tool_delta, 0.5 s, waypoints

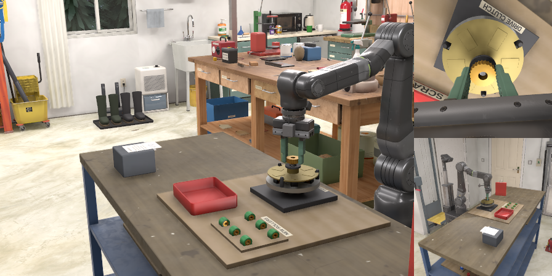R 237 492 1483, 0 100 0, 86 0 -51, 38. Base. Camera 1705, -1 27 96, 100 3 0

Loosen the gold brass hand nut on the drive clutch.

R500499496500500376490 B500500500
